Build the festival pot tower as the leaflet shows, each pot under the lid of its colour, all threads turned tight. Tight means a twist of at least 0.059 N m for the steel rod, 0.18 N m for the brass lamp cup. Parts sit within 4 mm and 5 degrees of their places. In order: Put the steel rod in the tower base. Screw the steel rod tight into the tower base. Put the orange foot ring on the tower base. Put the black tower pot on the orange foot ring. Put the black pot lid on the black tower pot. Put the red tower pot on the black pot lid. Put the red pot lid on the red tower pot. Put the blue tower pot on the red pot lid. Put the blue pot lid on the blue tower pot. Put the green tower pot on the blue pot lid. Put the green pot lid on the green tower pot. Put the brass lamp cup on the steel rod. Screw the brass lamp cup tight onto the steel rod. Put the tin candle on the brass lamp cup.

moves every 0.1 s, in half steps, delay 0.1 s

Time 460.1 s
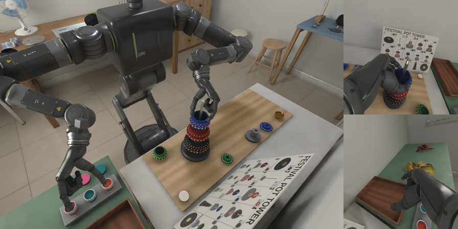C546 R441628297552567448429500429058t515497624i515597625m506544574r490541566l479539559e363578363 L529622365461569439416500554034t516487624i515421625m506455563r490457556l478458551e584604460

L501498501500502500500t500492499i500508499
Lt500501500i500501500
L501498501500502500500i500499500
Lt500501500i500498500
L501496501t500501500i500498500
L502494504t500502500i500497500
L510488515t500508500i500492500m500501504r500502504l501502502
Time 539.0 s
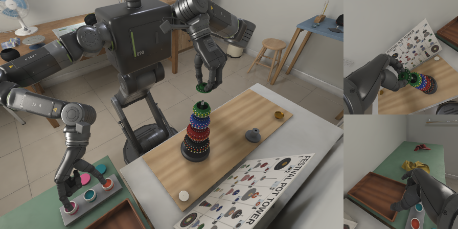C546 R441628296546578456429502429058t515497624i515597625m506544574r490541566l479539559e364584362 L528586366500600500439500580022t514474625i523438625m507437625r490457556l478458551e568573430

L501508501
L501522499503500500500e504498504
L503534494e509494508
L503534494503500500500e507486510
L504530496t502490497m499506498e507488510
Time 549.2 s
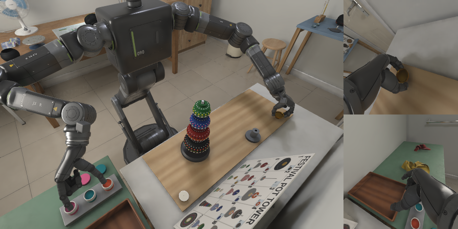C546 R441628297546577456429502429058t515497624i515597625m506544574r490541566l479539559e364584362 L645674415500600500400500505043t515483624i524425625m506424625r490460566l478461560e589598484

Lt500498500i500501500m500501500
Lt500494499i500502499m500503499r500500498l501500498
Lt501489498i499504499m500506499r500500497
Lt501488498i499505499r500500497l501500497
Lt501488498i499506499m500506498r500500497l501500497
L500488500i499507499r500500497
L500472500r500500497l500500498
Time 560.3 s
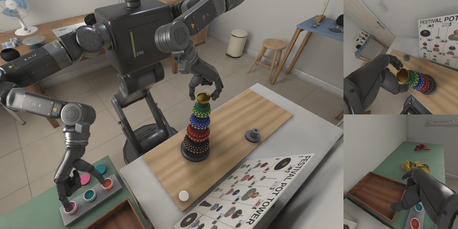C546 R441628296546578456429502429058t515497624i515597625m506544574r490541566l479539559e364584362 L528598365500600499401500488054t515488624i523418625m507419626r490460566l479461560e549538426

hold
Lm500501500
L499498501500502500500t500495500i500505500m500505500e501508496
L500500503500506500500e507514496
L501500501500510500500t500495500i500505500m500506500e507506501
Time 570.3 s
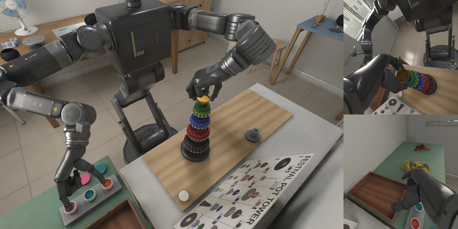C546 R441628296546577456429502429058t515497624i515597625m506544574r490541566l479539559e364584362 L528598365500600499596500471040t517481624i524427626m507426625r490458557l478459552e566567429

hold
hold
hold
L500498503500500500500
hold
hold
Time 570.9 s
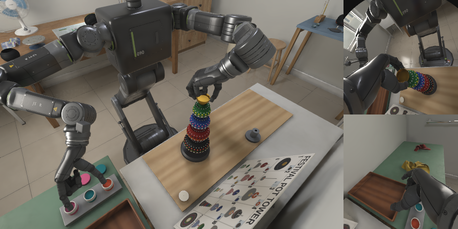C546 R441628296546577456429502429058t515497624i515597625m506544574r490541566l479539559e364584362 L528598365500600500592500462040t517481624i524427626m507426625r490458556l478459551e562566425

hold
L499496501500496497500t498490498i499505499m500505499
L497496500500492497500t500498500i500501500m500501500
L497496500500488497500t500501500i500499500m500499500
L499496501501478499500t500501500i500498500m500499500
L500498503501444499500t499501500i500498500m500498500
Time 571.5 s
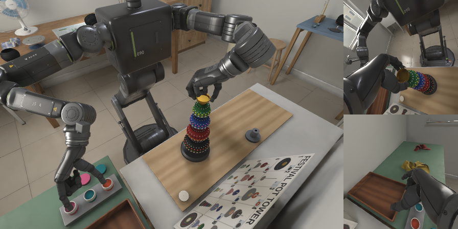C546 R441628296546577456429502429058t515497624i515597625m506544574r490541566l479539559e364584362 L528598365500600500594500465042t517483625i524426626m507426626r490458556l478459551e563566426

L502498504500408500500t499502500i500497500m500497500e568502568
L503498506500388500500t500505500i500493500m500494500r500501502l500501501
L502498507500380500500t500506500i500494500r500503503l500501504e569478593
L500496506499380501500t499503500r500501506l500501503
L499496504497382500500t499500500m499499500r500501504l501502504e534442574
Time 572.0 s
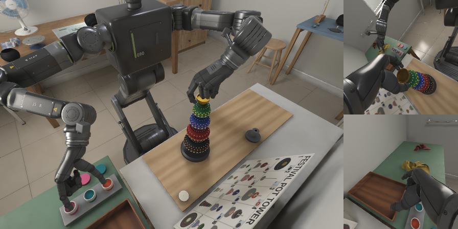C546 R441628297546577456429502429058t515497624i515597625m506544574r490541566l479539559e364584362 L528599365501600501594498534053t516488625i524419626m507420626r490459558l478459553e576566440

L499500501499392501500r500500503l501501504e516428559
L499498501499400501500r500500502l501501504
L500498503499402501500i500501500r500500502
L502498504499402499500r500500502l500500502
L502498504499400499500r500500502
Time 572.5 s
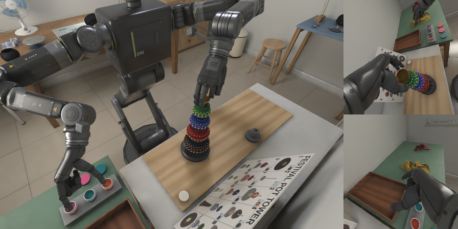C546 R441628296546577456429502429058t515497624i515597625m506544574r490541566l479539559e364584362 L528598365500600501525499597054t515488625i524419626m506419626r490460564l479461559e578546453

L500498503500392500500r500500502
L500498500500384500500e431436448
L500498500500380500500
L501498501499380499500e409452430
L500498503500378500500
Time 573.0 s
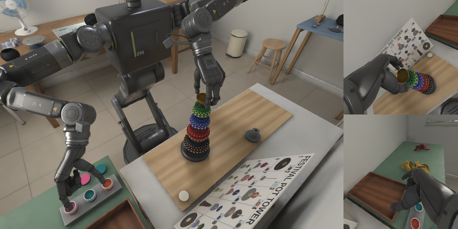C546 R441628296546577456429502429058t515497624i515597625m506544574r490541566l479539559e364584362 L528598365499600501447499585054t515488625i524419626m506419626r490460566l479461560e567535445

L503498503501378499500
L500498503501378499500
L500500503501386499500e440540426
L499500504501424501500
L500500506501464501500
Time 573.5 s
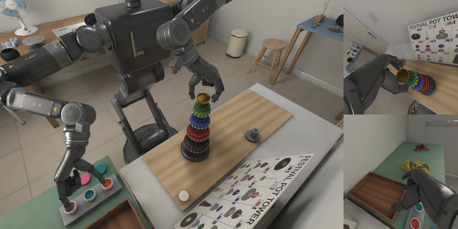C546 R441628296546577456429502429058t515497624i515597625m506544574r490541566l479539559e364584362 L528598364500600499400500502054t515488625i524419626m506419626r490460566l479461560e548534429

hold
hold
hold
hold
L500500500500504500500t500497500i499503500m500503500e506512497
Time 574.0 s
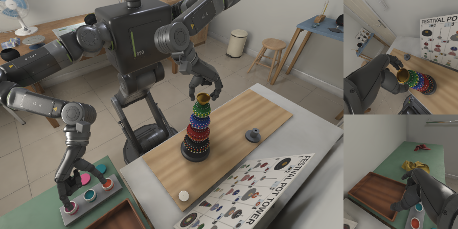C546 R441628297546577456429502429058t515497624i515597625m506544574r490541566l479539559e364584362 L528598365500600499401500486054t515488625i524419626m506419626r490460566l479461560e547536426

L501500501500508500500t500495500i499505500m500506500e510514498
L503500503500512500500i500505500e513512501
L502498504500522500500t500495500i500506500m500506500
L500498503501554501500t500496500i500506500m500506500
L500498503501590501500t500496500i500506500m500501500
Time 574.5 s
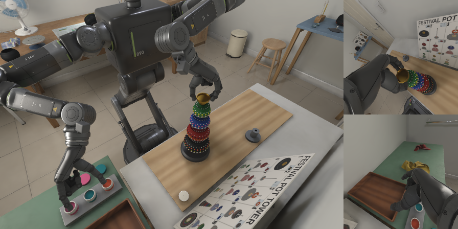C546 R441628296546577456429502429058t515497624i515597625m506544574r490541566l479539559e364584362 L528598365500600500400500495044t515483625i524425626m506425626r490460566l479461560e549538426

L500498503499614501500t500497499i500503499m500502499
L499498504499620501500t500491498i500505499m500505498r500499498l500500498
L499498504500618500500t501485497i499507498m500508497r500500497l501500497
L500498503500620500500
L499498501500618500500t500485498i499509499m500509498r500500497l501499497e572548566
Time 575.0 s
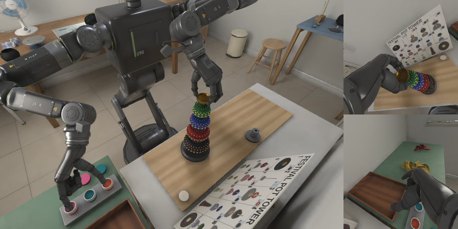C546 R441628297546577456429502429058t515497624i515597625m506544574r490541566l479539559e364584362 L528598365500600501431499572040t516481624i524426626m506426625r490459564l479461558e566541440

L500496503499616501500m500508498r500500497
L500496503499610501500l500500498
L500496503499604501500i499508498r500500497l500500498e535554527
L500498503500600500500
L501498501500600500500t501485497r500499497l500499498e508546491
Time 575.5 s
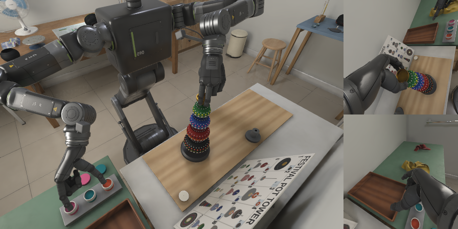C546 R441628296546577456429502429058t515497624i515597625m506544574r490541566l479539559e364584362 L528599365500600501517499599040t515481625i524427626m506427625r490460560l479460555e580553451

L501496501500602500500
L501496501499608501500
L500496503499612501500r499499498l500499498e472546437
L501498501500616500500
L500496503500618500500
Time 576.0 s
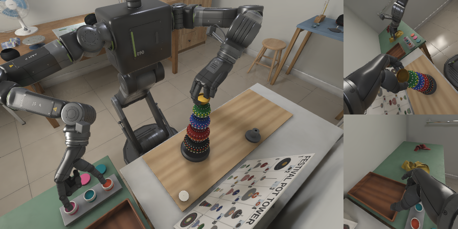C546 R441628296546577456429502429058t515497624i515597625m506544574r490541566l479539559e364584362 L528599365501600500586499551040t516482625i524427625m506427625r490459557l479459552e579565444

L500498503501622499500t499485497r500498499e420502404
L500496503501614499500
L500496503501578499500
hold
hold
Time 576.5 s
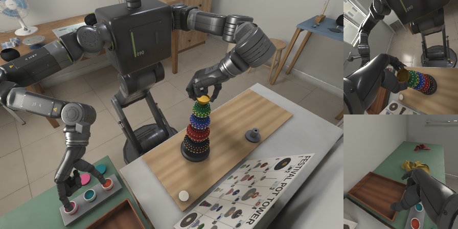C546 R441628296546578456429502429058t515497624i515597625m506544574r490541566l479539559e364584362 L528599365500600500594500465040t517482624i524427625m506427625r490457556l478459551e563567426

hold
L500496503
Lt499492499i500504499m500503499
L500496503500494500500t501500500i500500501m500501500
L500496503500490500500t500501500i500499500m500499500
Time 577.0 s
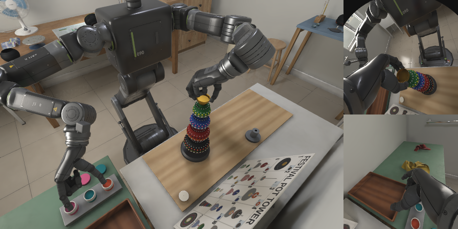C546 R441628296546577456429502429058t515497624i515597625m506544574r490541566l479539559e364584362 L528599365501600500593500462040t516482624i524427625m506427625r490457556l478459551e562567425

L500496503500486500500t500501500i500498500m500498500
L500498503499464499500t500502500m500498500
L502498504499426499500t500502500i500497500m500497500e558500555
L503498506500396500500t499506500i500494500m500494500r500502504l500500502
L502498507499382501500t499504500l500501503
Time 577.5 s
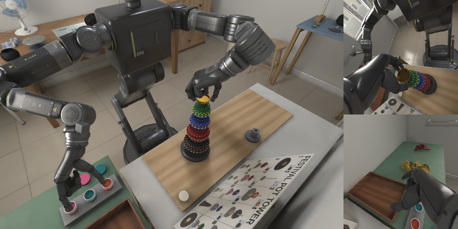C546 R441628296546578456429502429058t515497624i515597625m506544574r490541566l479539559e364584362 L528599364502600500600498496047t517485625i524423626m506424626r490457556l478459551e571567434

L500498506499380501500t499502500r500502507l501502506e559476586
L499498504499382501500r500500504l500501504
L499496501499388501500t499499500r500500504l500500503e524428567
L499498501499396501500r500500502l500500502
L500496503497400500500r500500502
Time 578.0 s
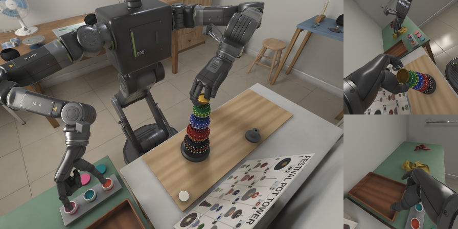C546 R441628296546577456429502429058t515497624i515597625m506544574r490541566l479539559e364584362 L528599365501600501561498579054t515488625i524419626m506419626r490459563l478460557e581556451

L499498504497402500500r500500502
L500498503497400500500i499500500l500500501
L500498503500396500500r500501501e454430476
L501498501500388500500r500501501
L501498501500382500500l501500501e425438442
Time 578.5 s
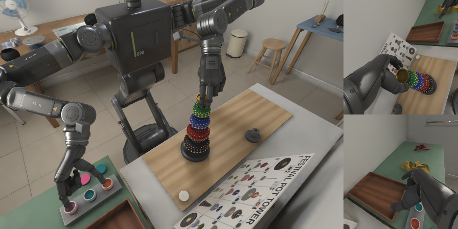C546 R441628297546577456429502429058t515497624i515597625m506544574r490541566l479539559e364584362 L528599365500600501492499600054t515488625i524419626m506419626r490459565l478460558e576543451

L501498501500380500500
L501498501500380500500l501501501
L500498503500378500500e409480424
L500498503501378499500
L500498503501378499500e423522424
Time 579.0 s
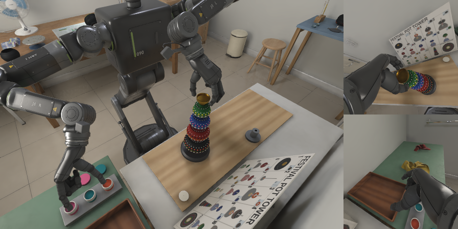C546 R441628296546577456429502429058t515497624i515597625m506544574r490541566l479539559e364584362 L528599365499600500413499549054t515488625i523419626m506419626r490460566l479461560e557533437

L499500504501402499500e456548436
L499500504501444501500
hold
hold
hold
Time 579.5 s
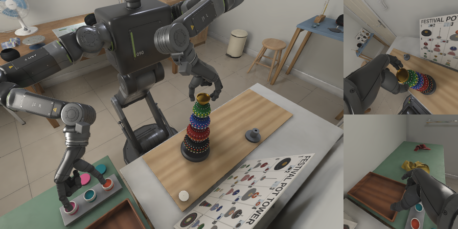C546 R441628296546578456429502429058t515497624i515597625m506544574r490541566l479539559e364584362 L528598364500600500401500487054t515488625i523419626m506419626r490460566l479461560e548538426

hold
hold
L501500501500504500500t500495500i500505500m500505500
L503500503500508500500e507508498
L502498504500512500500i500505500m500505500e509504503
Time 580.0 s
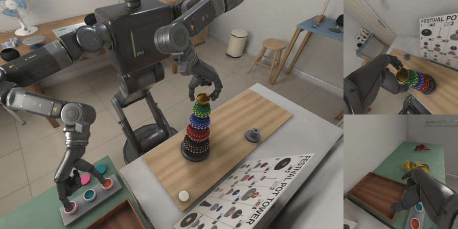C546 R441628296546577456429502429058t515497624i515597625m506544574r490541566l479539559e364584362 L528598365500600500401500488050t515486625i523421626m506421626r490460566l479461560e548539426

L502498504500520500500t500496500i500505500m500505500
L500498503500554500500t500496500i500506500m500505500e523482528
L499498501500590500500t500496500i500506500m500502500
L500498503500614500500t500496499i500502499m500502499l500500499
L499498504499620501500t500490498i500504499m500505498r500500497l500500498e581508569
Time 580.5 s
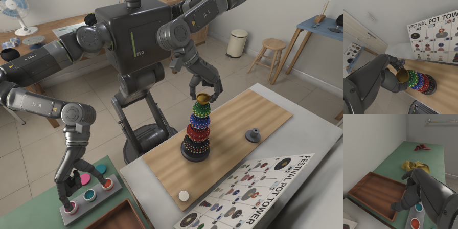C546 R441628296546577456429502429058t515497624i515597625m506544574r490541566l479539559e364584362 L528599365500600501402500521042t515482625i524426626m506426626r490460566l479461560e554537430

L500498503499620501500t500486497i499506498m500508497l501500497
L500496503499620501500i499507499m500507498r500500497
L500496503500618500500t500486498i499509499m500509498r500500497l501499497e572546566
L500496503500616500500r500500497
L500496503500610500500t500486497r500500497l500500498
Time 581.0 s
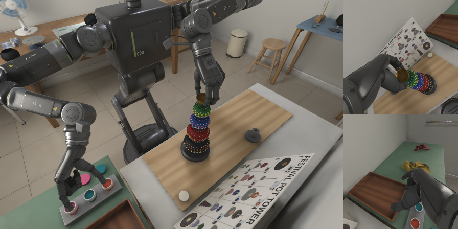C546 R441628296546577456429502429058t515497624i515597625m506544574r490541566l479539559e364584362 L528599365500600501464499593039t516481624i523426625m506426625r490460563l479461556e573543447

L501496501500604503500i499507498r500500497l500500498
L501496501499602501500
L500496503499602501500m500507498r500499497l500499498e517590485
L500496503499602501500e500596462
L501496501500608500500
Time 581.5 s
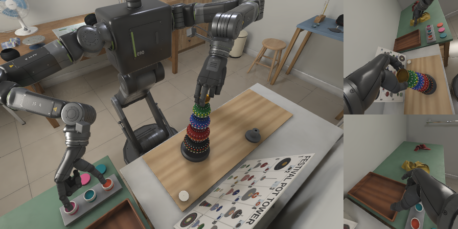C546 R441628296546577456429502429058t515497624i515597625m506544574r490541566l479539559e364584362 L528599365501600501548499588039t515481624i523427625m506427625r490460559l479460553e581559451

L501496501500616500500t500485497r499499499l500499499
L500496503500620500500
L500496503500620500500e434498412
L499496501500622500500m501507498r500499499l500499499
L499496501500612500500e414472416
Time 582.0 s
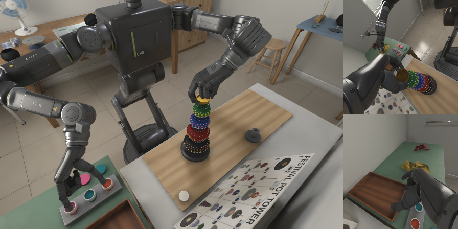C546 R441628296546578456429502429058t515497624i515597625m506544574r490541566l479539559e364584362 L528599365500600500599500513039t516481624i523427625m506427625r490459557l478459552e573571435

L497496503501572499500
L500494503500532497500
hold
hold
Lt497486497i499507499r500499500
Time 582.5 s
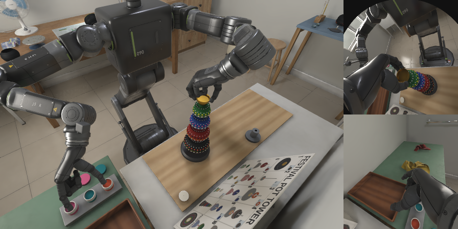C546 R441628296546577456429502429058t515497624i515597625m506544574r490541566l479539559e364584362 L528599365499600500592500462039t517481624i524427625m507427625r490458556l478458551e562568425

L500496503500496497500t499493499i500503500m500503499
L500496503501492499500t501500500i500499500m500499500r500501500
L500496503501488499500t500501500r500501500
L500496503500478500500t500502500i500498500m500499500
L500498503499446499500t500502500i500498500m500498500e543502541
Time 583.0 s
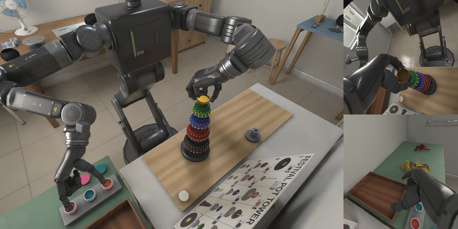C546 R441628296546577456429502429058t515497624i515597625m506544574r490541566l479539559e364584362 L528599365500600501594500466043t517483624i524425625m507426626r490458556l478458551e562568425

L502498504499410499500t500503500i500497500m500496500
L503498506500386500500t499505500i500495500m500493500r500501504l500501501e577494587
L502498507499378501500t499504500l501502505
L500498506499380501500t498502500r500501507l500502504
L497494503497384500500t499500500m500499500l501502506e536442576
